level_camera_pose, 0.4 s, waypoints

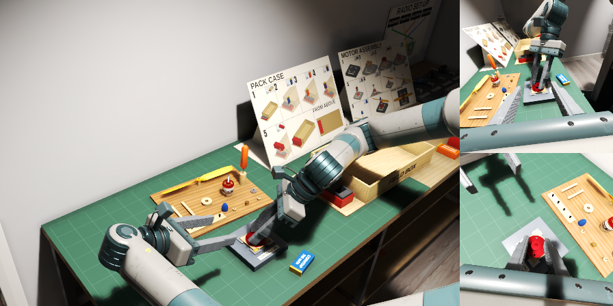R 101 785 805, -54 84 3, 7 1 100, 36. L 7 698 724, 71 37 60, 65 0 -76, 70. Base. Camera 835, 3 56 83, 100 -5 0
R525696451446584503507501600036 L502674431571537560565500424070 B500500500

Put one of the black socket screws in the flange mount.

R525694451 B500500501
